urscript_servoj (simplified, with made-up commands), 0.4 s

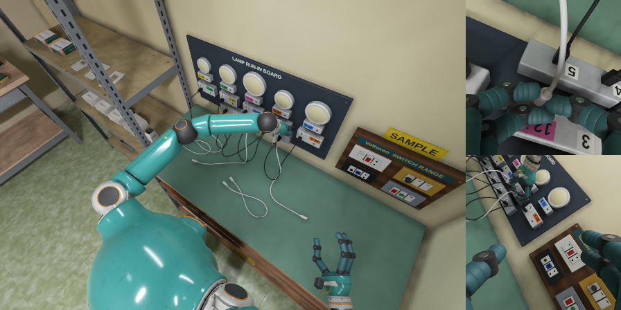R joints 50 130 -87 131 68 65 44, 380 -367 259, 80 60 7, 26 -46 85, 79, tips 0 -48 146, 12 47 147, -12 48 147. L joints 111 27 -72 60 61 -75 -10, 715 -7 204, 59 1 -80, -28 94 -20, 0, tips 0 11 130, 12 -10 132, -12 4 129. Torso joints 436. Base. Camera 93 -286 1024, 40 39 -83, 61 -79 -7
right: servoj([0.8681, 2.2644, -1.5164, 2.2861, 1.1850, 1.1420, 0.7654])
right: rq_move(95)
right: set_thumb([0.000, -0.048, 0.146])
right: set_index([0.012, 0.047, 0.147])
right: set_middle([-0.012, 0.048, 0.147])
left: servoj([1.9365, 0.4683, -1.2491, 1.0431, 1.0590, -1.3083, -0.1728])
left: rq_move(255)
left: set_thumb([0.000, 0.011, 0.130])
left: set_index([0.012, -0.010, 0.132])
left: set_middle([-0.012, 0.004, 0.129])
set_torso([0.436])
set_base([0.000, 0.000, 0.0000])

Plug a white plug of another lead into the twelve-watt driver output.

right: servoj([0.8690, 2.2601, -1.5133, 2.2833, 1.1869, 1.1367, 0.7664])
right: rq_move(94)
right: set_index([0.012, 0.048, 0.147])
right: set_middle([-0.012, 0.047, 0.146])
left: servoj([1.9335, 0.4563, -1.2495, 1.0022, 1.0550, -1.2894, -0.1945])
left: set_thumb([0.000, -0.002, 0.121])
left: set_index([0.012, 0.005, 0.123])
left: set_middle([-0.012, 0.009, 0.124])
